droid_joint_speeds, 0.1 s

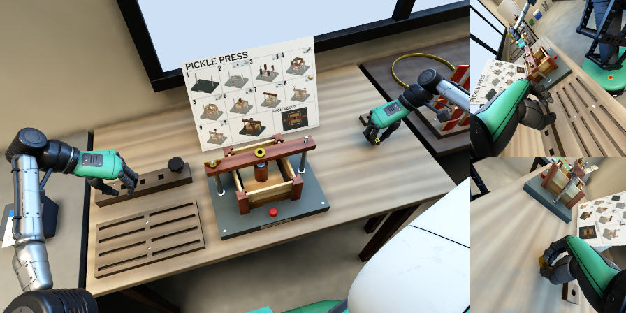R joints 68 41 -71 39 114 -79 -98, 555 -338 25, 0 -1 -100, 7 100 -1, 11, tips 16 34 124, 24 62 126, 6 59 126, -10 40 62, -21 39 56. L joints 71 61 -54 59 110 -101 -91, 490 424 197, 0 0 -100, 2 100 0, 19, tips 15 -30 125, 24 -64 125, 7 -64 125, -9 -40 66, -22 -39 59. Torso joints 305. Base. Camera 70 182 796, 59 -6 -81, -24 -97 -10

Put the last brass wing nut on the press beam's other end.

[0.15, 0.39, 0.09, 0.96, -0.11, -0.01, 0.70, 1.00, 0.000, 0.000, 0.000, 0.000, 0.000, 0.000, 0.000, 0.000, 0.000, 0.001, 0.000, -0.017, 0.000, 0.000, 0.000, 0.01, -0.01, 0.00, -0.02, -0.01, -0.01, -0.01, 0.80, 0.000, 0.000, 0.000, 0.000, 0.000, 0.000, 0.000, 0.000, 0.000, 0.000, 0.000, 0.000, 0.000, 0.000, 0.000, -0.001, 0.000, 0.000, 0.00]
